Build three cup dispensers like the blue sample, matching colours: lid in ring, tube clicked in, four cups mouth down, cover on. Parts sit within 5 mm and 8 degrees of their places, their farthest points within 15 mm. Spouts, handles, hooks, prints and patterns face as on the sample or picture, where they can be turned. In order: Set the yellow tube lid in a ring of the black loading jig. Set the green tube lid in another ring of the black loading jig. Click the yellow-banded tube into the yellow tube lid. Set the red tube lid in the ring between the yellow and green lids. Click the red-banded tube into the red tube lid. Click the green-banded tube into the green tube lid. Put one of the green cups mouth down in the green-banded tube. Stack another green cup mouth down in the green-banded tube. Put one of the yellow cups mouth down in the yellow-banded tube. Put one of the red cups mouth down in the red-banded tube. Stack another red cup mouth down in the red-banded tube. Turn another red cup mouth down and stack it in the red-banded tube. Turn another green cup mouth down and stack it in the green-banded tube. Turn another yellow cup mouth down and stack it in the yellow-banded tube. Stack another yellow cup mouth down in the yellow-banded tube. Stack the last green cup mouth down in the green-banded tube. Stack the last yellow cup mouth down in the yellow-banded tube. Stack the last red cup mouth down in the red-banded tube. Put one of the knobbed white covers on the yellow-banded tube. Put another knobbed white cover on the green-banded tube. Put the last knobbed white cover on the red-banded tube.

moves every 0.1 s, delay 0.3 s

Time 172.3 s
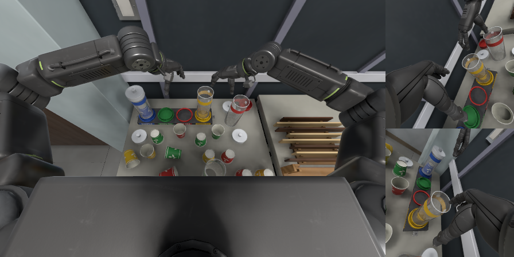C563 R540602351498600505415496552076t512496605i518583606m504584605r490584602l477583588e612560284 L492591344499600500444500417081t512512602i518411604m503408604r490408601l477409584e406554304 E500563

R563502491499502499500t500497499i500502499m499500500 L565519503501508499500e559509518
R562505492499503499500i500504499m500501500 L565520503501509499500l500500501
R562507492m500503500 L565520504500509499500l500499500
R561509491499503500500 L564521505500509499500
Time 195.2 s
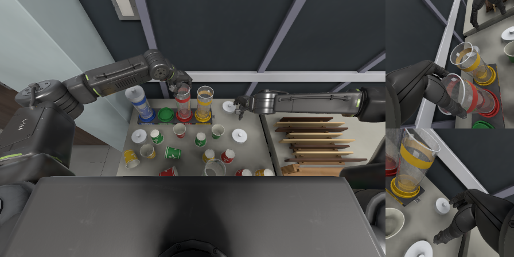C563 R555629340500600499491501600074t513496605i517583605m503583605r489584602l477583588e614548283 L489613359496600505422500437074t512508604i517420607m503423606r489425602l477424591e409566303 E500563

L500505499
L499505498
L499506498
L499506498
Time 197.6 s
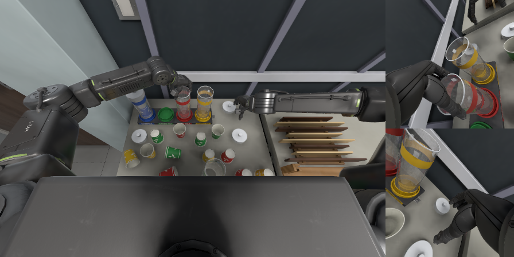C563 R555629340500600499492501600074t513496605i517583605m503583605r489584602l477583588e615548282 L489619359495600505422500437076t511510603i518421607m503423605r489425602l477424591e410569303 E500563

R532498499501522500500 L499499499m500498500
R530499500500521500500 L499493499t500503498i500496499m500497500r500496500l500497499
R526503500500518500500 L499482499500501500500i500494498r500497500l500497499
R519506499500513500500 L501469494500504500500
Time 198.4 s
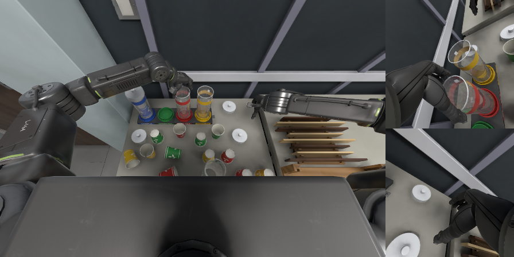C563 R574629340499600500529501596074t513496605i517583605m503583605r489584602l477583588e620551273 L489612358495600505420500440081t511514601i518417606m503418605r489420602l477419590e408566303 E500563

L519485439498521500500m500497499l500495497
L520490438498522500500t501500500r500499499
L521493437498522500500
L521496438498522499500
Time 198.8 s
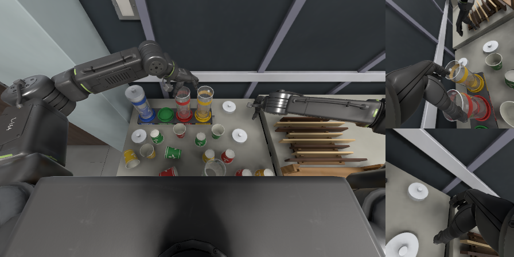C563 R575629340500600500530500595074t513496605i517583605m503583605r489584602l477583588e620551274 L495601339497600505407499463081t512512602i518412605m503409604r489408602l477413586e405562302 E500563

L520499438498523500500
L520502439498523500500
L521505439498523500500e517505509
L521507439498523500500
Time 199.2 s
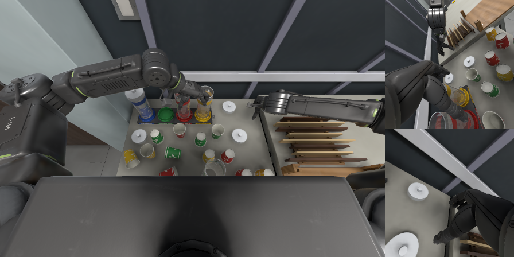C563 R575629340500600499530500595074t513496605i517583605m503583605r489584602l477583588e620551274 L502599318498600505401499488081t513513602i518413605m503408604r489408601l477411585e407562303 E500563

L521509438498523500500
L520510437498522500500
L519510437498521500500
L518513439498521500500
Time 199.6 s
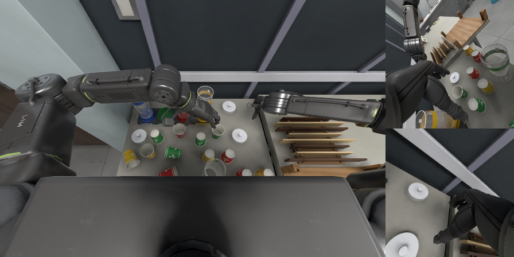C563 R575629340500600500530500595074t513496605i517583605m503583605r489584602l477583588e620551274 L510601297499600503401498516081t513513602i518412605m503408604r489408601l477411585e414565306 E500563

L516518445498521500500
L512525456498520500500
L507529472499518499500
L502528486499514499500
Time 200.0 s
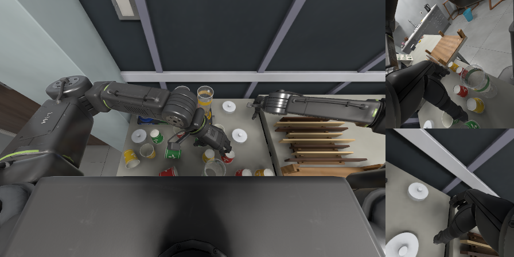C563 R575629340500600500530500595074t513496605i517583605m503583605r489584602l477583588e620551274 L516605279499600502407498538081t513513602i518412605m503408604r489408601l477411585e426570310 E500563

L499518495
hold
L499502499
hold
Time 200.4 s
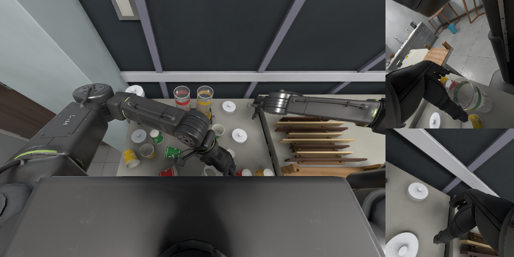C563 R575629340500600500530500595074t513496605i517583605m503583605r489584602l477583588e619551274 L518614269500600501417500556081t513513602i518412605m503408604r489408601l477411585e431576309 E500563

hold
L502508500
L503517501
L503524501
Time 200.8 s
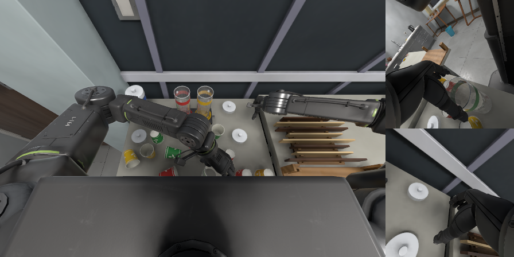C563 R575629340500600500530500595074t513496605i517583605m503583605r489584602l477583588e620551274 L518616269500600500418500557081t513513602i518412605m503408604r489408601l477411585e431576308 E500563

L501524500t500497501i500503501m500502501r500502501l500503502
L500517500t500495502i500505501m500505501r500504501l500504503
L499509499i500505501r500504501
Lt500496501i500499499r500504501l500503502
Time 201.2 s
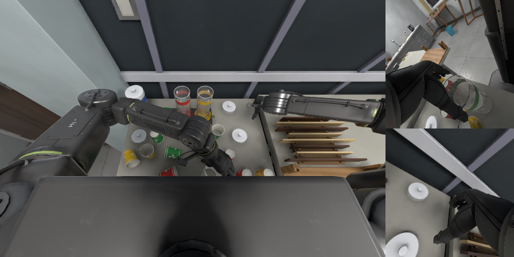C563 R575629340500600500530500595074t513496605i517583605m503583605r489584602l477583588e619551274 L520623270500600500418500557081t513512602i518413605m503408604r489408601l477411585e431580307 E500563

Lt500501500m500506500r500506500l499500500
Lm500506500
Lm500506500r500505500l500504502
Lm500506500r500505500l500505502
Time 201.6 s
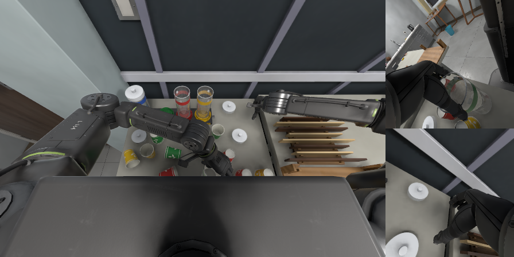C563 R575629340500600500530500595074t513496605i517583605m503583605r489584602l477583588e619551274 L520625270500600500418500557081t513510603i518415606m503413605r489413602l477415588e431581307 E500563

Lm500506500r500506500
Lm500506500r500505500l500503501
Lt500493502i500501500m500501500r500502500l500500501
Lt500480504i500506501m500503500
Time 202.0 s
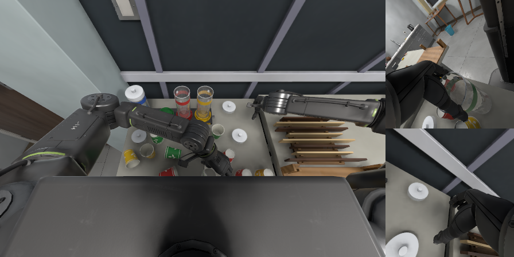C563 R575629340500600500530500595074t513496605i517583605m503583605r489584602l477583588e619551274 L520625270500600500418500557081t513512603i518415606m503421605r489420602l477420590e431581306 E500563

Lt500468504i500512502m500506500
Lt501467503i500513502m500509500
L499498499500499500500t501466503i499516502m500513499
L497487499500497501500i499518501r500503500l500501501
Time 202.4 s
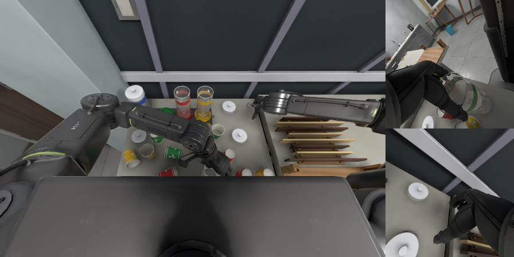C563 R575629340500600500530500595074t513496605i517583605m503583605r489584602l477583588e619551274 L520625270500600500418500557077t512509604i518417606m503421605r489423602l477422591e431581306 E500563

L492474501499496502500
L479468506496500504500i499516501
L464470513493505507500i500513501m501515499r500505500
L455472522492506509500
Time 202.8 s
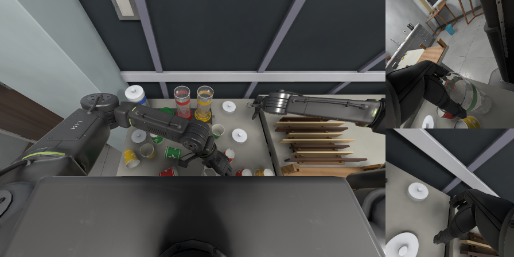C563 R575629340500600500530500595074t513496605i517583605m503583605r489584602l477583588e619551274 L519623270499600500417499555074t512507604i518419607m503421605r489424602l477423591e430579307 E500563

L453472530493503509500
L457471537495498507500
L461471541497494505500e462472490
L464470543499490504500e463465489
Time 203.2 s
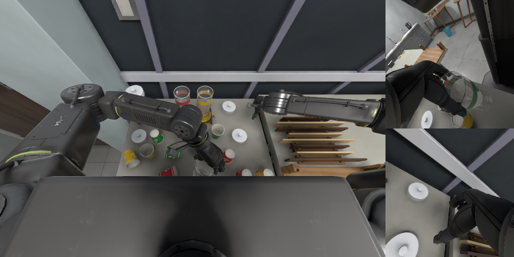C563 R575629340500600500530500595074t513496605i517583605m503583605r489584602l477583588e619551274 L507612276491599493419497558074t513506605i518420606m503420605r489425602l477424591e419570307 E500563

L466470546501488503500e466463488
L467471548502485503500t499470502i499514501m501517499e469468486
L468474550503483502500e474476485
L468478552503482501500e475476484
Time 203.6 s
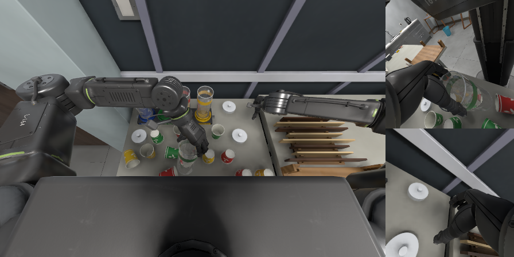C563 R575630340500600500530500595074t513496605i517583605m503583605r489584602l477583588e620551274 L494602290486598489415494552074t513506605i518420606m503420605r489425602l477424591e406559304 E500563

L469483553504481500500e479477485
L469488554504480500500
L470492553505479499500
L471497553505478499500
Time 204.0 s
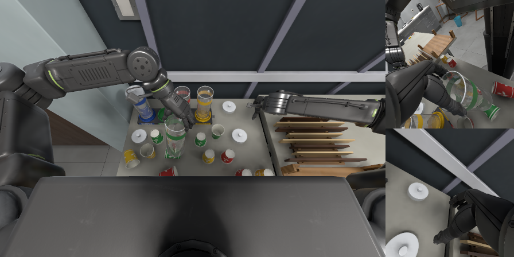C563 R575629340500600500530500595074t513496605i517583605m503583605r489584602l477583588e620551274 L483593308487599489406491533073t513506604i517420606m503420605r489425602l477424591e397549298 E500563

L472501552505478498500
L473506551505478498500
L474509550506479497500
L475512549506479497500
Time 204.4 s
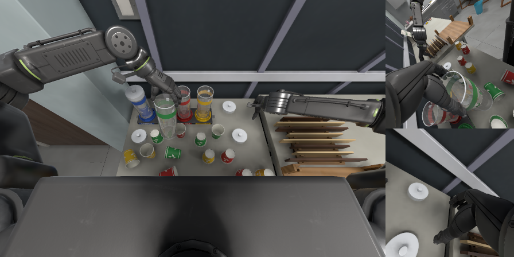C563 R575629340500600500530500595074t513496605i517583605m503583605r489584602l477583588e620551274 L472591330491599491400492504073t513506604i517420606m503420605r489425602l477424591e393548294 E500563

L476516547506479497500
L478525543506480497500t498471502
L481534537505482498500
L488539524504486499500
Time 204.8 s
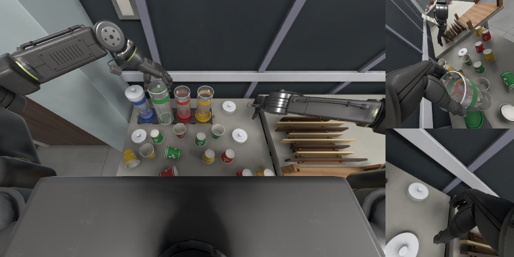C563 R575629340500600500530500595074t513496605i517583605m503583605r489584602l477583588e620551274 L463595347497600495402496479073t513506604i517420606m503420605r489425602l477424591e391550292 E500563

L494537512503491500500
L498526503502496500500
hold
hold
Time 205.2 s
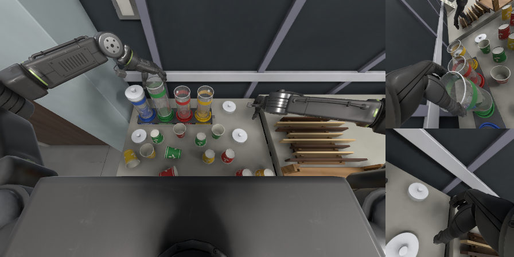C563 R575629340500600500530500595074t513496605i517583605m503583605r489584602l477583588e620551274 L458607358500600500408499461073t513506604i517420606m503420605r489425602l477424591e392556292 E500563

hold
hold
hold
L501500499
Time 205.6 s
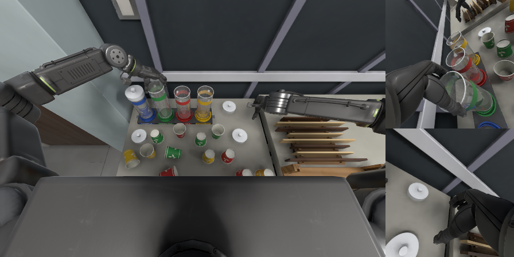C563 R575629340500600500530500595074t513496605i517583605m503583605r489584602l477583588e620551274 L458610358500600500408500460073t513506604i517420606m503420605r489425602l477424591e392557292 E500563

L502501500501500502500
L503502501502500504500e504496504
L504504501503500504500
L503505500
L501506499
L499506498
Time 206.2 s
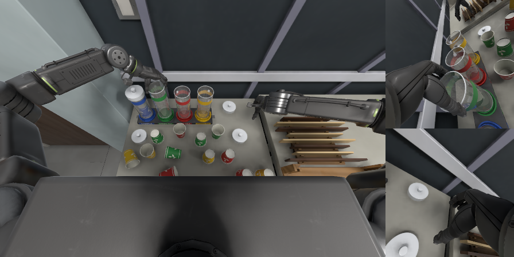C563 R575630340500600500530500595074t513496605i517583605m503583605r489584602l477583588e620551274 L459612359496600502408497460073t512506604i518420606m503421606r489426602l477424591e393557293 E500563

L499506498
L499507498
L499509499
L499511499t500473502i500514501m500515498r501503500
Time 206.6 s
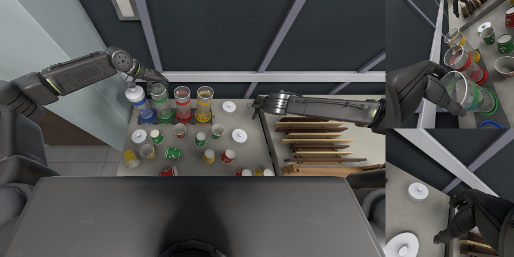C563 R575630340500600500530500595074t513496605i517583605m503583605r489584602l477583588e620551274 L459614359496600503408497460073t512506604i518420606m503421606r489426602l477424591e393558293 E500563

L499513499
L498515498t503468502m500512499
L497516497
L497518497
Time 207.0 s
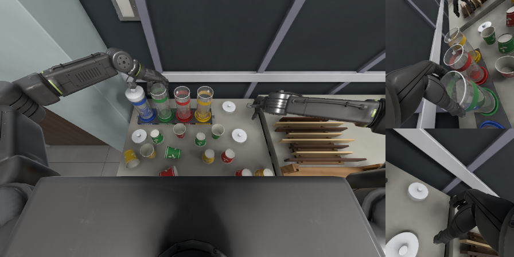C563 R575630341500600500530500595074t513496605i517583605m503583605r489584602l477583588e619551275 L459614360496600504408498460072t510506604i517421606m503421605r489426602l477424591e393559294 E500563

L497520497
L498500501500500500500
hold
hold
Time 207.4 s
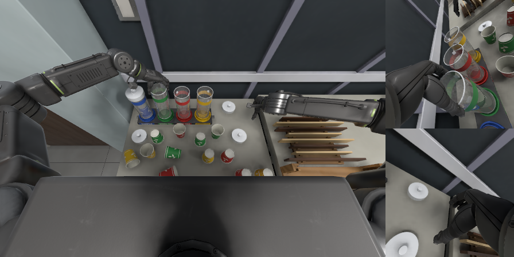C562 R575630341500600500530500595074t513496605i517583605m503583605r489584602l477583588e619551276 L460615361495600504409497460072t509505604i517420606m502420605r489425602l477424591e393559295 E500563

hold
Lt500469501
hold
L499499498
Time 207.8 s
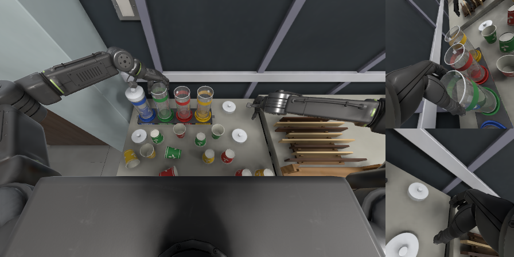C563 R575630340500600499530501595074t513496605i517583605m503583605r489584602l477583588e620551274 L460614360495600504409497460072t512504605i518419606m503420605r489425602l477424591e394558294 E500563

L499493499
L499489499
hold
Lt499470501m501514499
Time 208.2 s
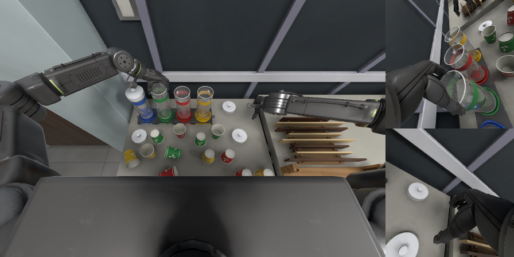C563 R575630340500600500530500595074t513496605i517583605m503583605r489584602l477583588e620551274 L460614360495600504409497460072t511504605i518419606m503420605r489425602l477424591e393558293 E500563

L500498498
hold
L500499499
L499499499500500499500
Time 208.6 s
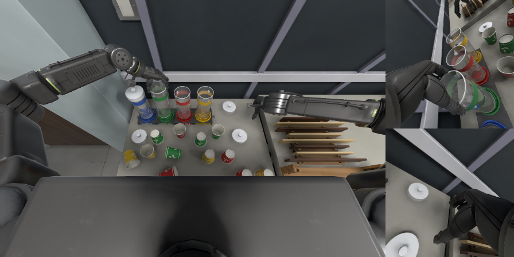C563 R575630340500600500530500595074t513496605i517583605m503583605r489584602l477583588e620551274 L460611360495600504409497460072t511504605i518419606m503420605r489425602l477424591e393558293 E500563

L497499497501500497500
L496500496502500496500
L497503496
L499505497
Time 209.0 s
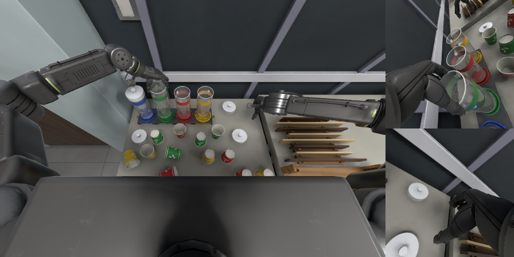C563 R575630340500600500530500595074t513496605i517583605m503583605r489584602l477583588e620551274 L459611360497600505409499460072t511504605i518419606m503420605r489425602l477424591e393558293 E500563

L500506498
L500507499
R500500499 L500507499
L500506499
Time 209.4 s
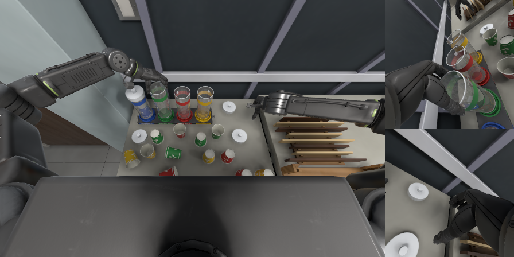C563 R575630340500600500530500595074t513496605i517583605m503583605r489584602l477583588e620551274 L459613359499600506408502460072t511504605i518419606m503420605r489425602l477424591e392559291 E500563

L500506499
L500506499
L500506499
L500506499
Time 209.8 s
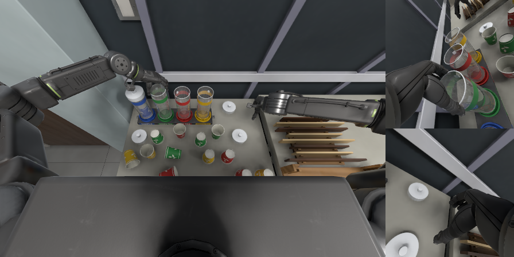C563 R575630340500600500530500595074t513496605i517583605m503583605r489584602l477583588e620551274 L459616359499600506408501460072t511504605i518419606m503420605r489425602l477424591e392560291 E500563

L500506498
L500506498
L500506498
L500506499
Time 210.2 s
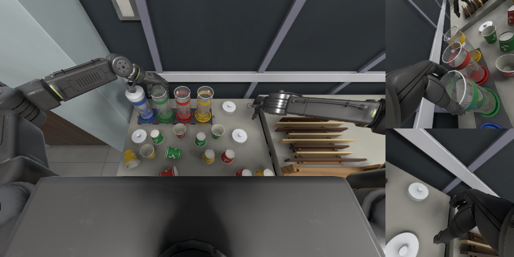C563 R575630340500600500530500595074t513496605i517583605m503583605r489584602l477583588e620551274 L459618359499600506409501460072t511504605i518419606m503420605r489425602l477424591e392561291 E500563

L499507499
L499509499
L499511500
L499514500
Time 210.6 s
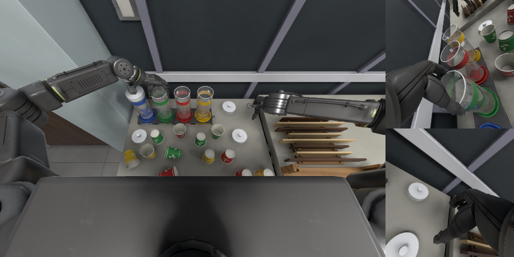C563 R575630340500600500530500595074t513496605i517583605m503583605r489584602l477583588e620551275 L459619360499600506408502460072t510504605i518419606m503420605r489425602l477424591e392562292 E500563

L499516499t503469502i499514502
L498518499
L498519499e502506500
L498521499e502506500
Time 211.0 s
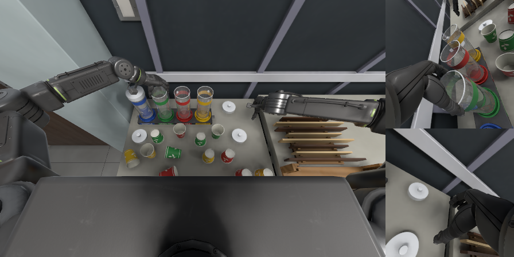C562 R575630341500600500530500595074t513496605i517583605m503583605r489584602l477583588e619551276 L459620360499600507409502460072t509504605i518419606m503420605r489425602l477424591e393563293 E500563

L499501502500500500500
L499501501499500500500
hold
hold
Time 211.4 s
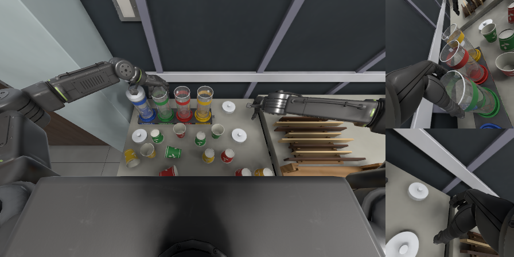C562 R575630341500600500530500595074t513496605i517583605m503583605r489584602l477583588e619551276 L459620361499600507409502460073t510506604i518419606m503421605r489425602l477424591e393562294 E500563

L499503498
Lt501468501i499515501r500504500
L499503499t501475502i499512501m500511499
L499502499t500491502i500504501m500504500r500501500
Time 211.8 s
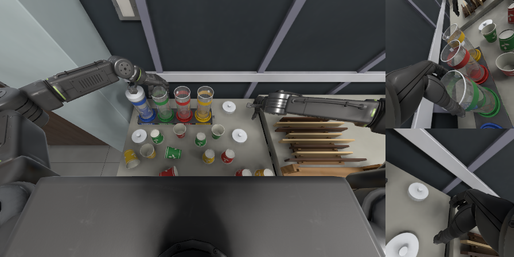C563 R575630341500600500530500595074t513496605i517583605m503583605r489584602l477583588e620551275 L459619360499600507408502460073t511505605i518419606m504420605r489425602l477424591e393562292 E500563

Lt500501500i500499500m500499500r500499500
L499501499t500502499i500498500m500499500r500498500l500499500
Lt500500499i500499500m500498500r500498500l500498499
L499500499t500501499i500499500m500498500r500498500l500497499
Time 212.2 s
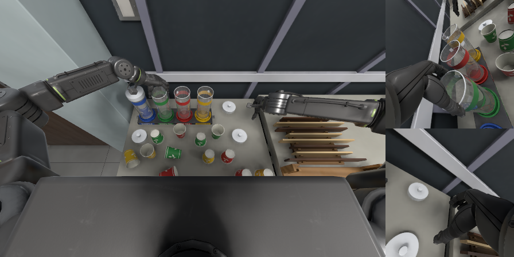C563 R575630340500600500530500595074t513496605i517583605m503583605r489584602l477583588e620551274 L459619360499600507409502460078t510509604i519417606m503419605r489424602l477424591e393562292 E500563

L499497499t500501499
L499487498
L499476497500500499500t500499500
L497470484499499498500t500497501
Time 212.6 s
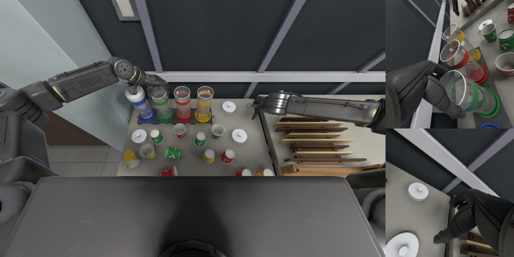C563 R575630340500600499530500595074t513496605i517583605m503583605r489584602l477583588e620551274 L459620359499600506409502460080t511509603i519415606m503417605r489423602l477422591e392562291 E500563

L493471469498499498500t502503500i499501500m500503500r501500500
L489479453498498497500t502498501i499504499m500505500l500501500
L486489444498498497500t502493501m500505500
L484502440497497498500t501490501i500504499
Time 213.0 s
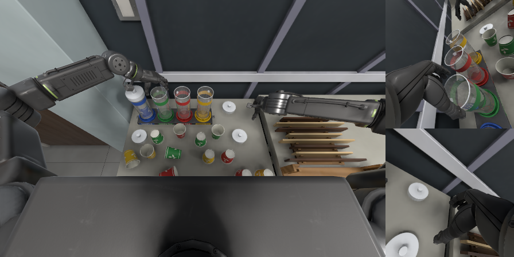C563 R575630340500600499530500595074t513496605i517583605m503583605r489584602l477583588e620551274 L458611355501600506409503459078t511508603i518416606m503418605r489422602l477421590e388558288 E500563

L484513441497497499500t500492501i500503500
L486526446497497501500t500492501i500506501m500503500
L489537453498497502500t500498500i500501500m500501500
L493546465498498502500
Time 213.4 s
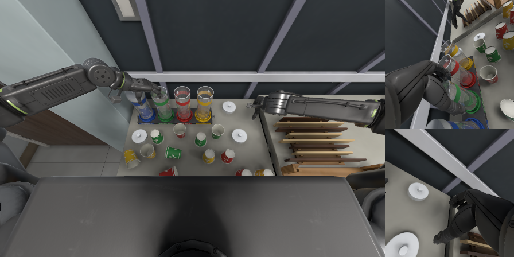C563 R575630340500600500530500595074t513496605i517583605m503583605r489584602l477583588e620551274 L453610336503600504410504456066t513500604i518421605m503422605r490422602l477422590e378556274 E500563

L496551477498498501500m500499500
L498553487498498500500t500501500e504512505
L499552492498498500500e507516509
L500546495e507516509
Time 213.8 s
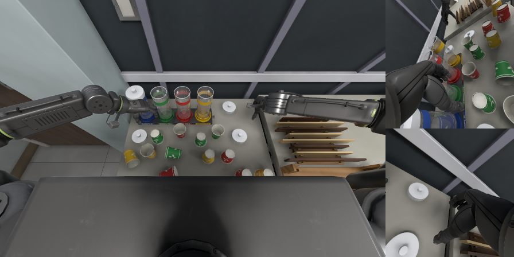C563 R575630341500600500530500595074t513496605i517583605m503583605r489584602l477583588e620551275 L450624323501600502412501453062t513498604i518423605m503423605r490422602l477422590e375559266 E500563

R500500499 L501539497499499500500e508517509
L500525498
L500513499
L500503499
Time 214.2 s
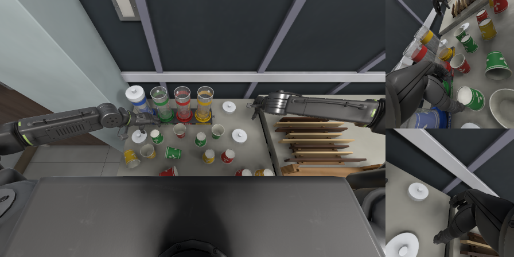C563 R575630340500600500530500595074t513496605i517583605m503583605r489584602l477583588e620551274 L450642321501600499413500451063t513498605i518422605m503423605r490422602l477422590e378564268 E500563

hold
hold
L500509500
L500519500501500501500
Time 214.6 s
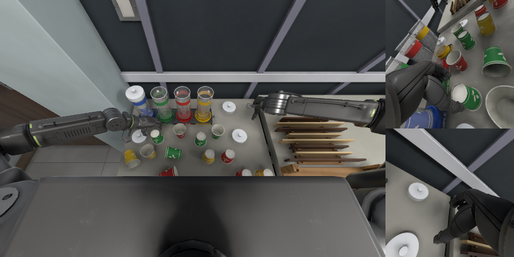C563 R575630340500600500530500595074t513496605i517583605m503583605r489584602l477583588e620551274 L450645321501600499413500451063t513498605i518422605m503423605r490422602l477422590e378566269 E500563

L500526500
L500525500t500498500i500505500m500503500r500503500l500507502
L500517499t500495500i500507500m500505500r500505500l500510502
L500509499i500507500m500505500r500505500
Lt500495500i500507500m500505500r500505500l500505500
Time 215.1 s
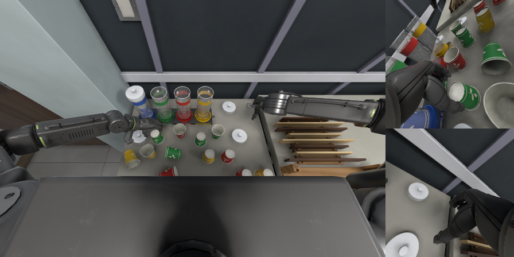C563 R575630340500600500530500595074t513496605i517583605m503583605r489584602l477583588e620551274 L450651321500600500413500451063t513498605i518422605m503423605r490422602l477422590e380569271 E500563

Lt500496500i500506500m500505500r500505500l500504500
Lt500496500i500505500m500505500r500505500l500504500
Lt500496500i500505500m500505500r500505500l500504500
Lt500501500i500500501m500505500r500505500l500504500
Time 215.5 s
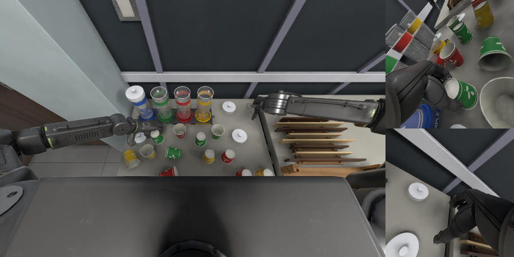C563 R575630340500600500530500595074t513496605i517583605m503583605r489584602l477583588e620551274 L450655321500600500413500451049t513493605i518432605m504430605r490429602l477433592e381571271 E500563

Lt500501500m500505500r500505500l500504500
Lt500495500i500501500m500499500r500505500l500501500
hold
Lt500493500i500503500m500499500
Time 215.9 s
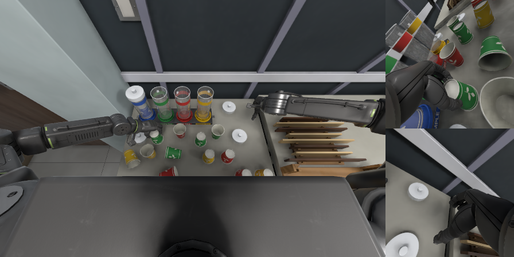C563 R575630340500600500530500595074t513496605i517583605m503583605r489584602l477583588e620551274 L450655321500600500413500451046t513493605i518434606m504435605r490435602l477438592e381571271 E500563

Lt500496500i500503500m500502500r500502500
hold
L500497499l500501500
L500486499500501500500
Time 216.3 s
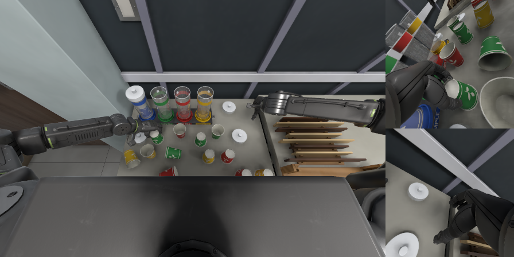C563 R575630340500600500530500595074t513496605i517583605m503583605r489584602l477583588e620551274 L449655321500600500413500451044t513490605i518435606m503433606r490439602l477438592e381571271 E500563

L500472499500502500500
L500456500500504500500
L500445500500506500500
L501439501500507500500
L502437502500507500500
